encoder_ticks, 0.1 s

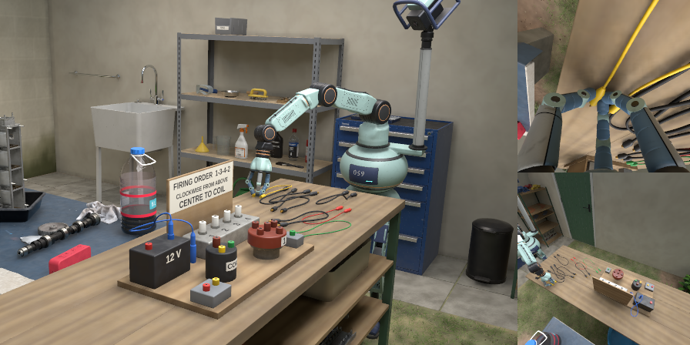R joints 23 65 52 13 46 -119, 672 -255 856, 24 4 -97, 2 100 4, 5, tips 0 -21 146, 5 2 146, -5 2 146. Torso joints 311. Base. Camera 2637 839 1491, -85 -47 -24, -49 87 3
2309,2790,2645,2196,2573,691,5,0,-21,146,5,2,146,-5,2,146,311,0,0,2048

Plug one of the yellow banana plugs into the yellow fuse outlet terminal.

2310,2769,2663,2202,2571,686,16,0,-2,136,-20,-11,125,21,-11,125,311,0,0,2048
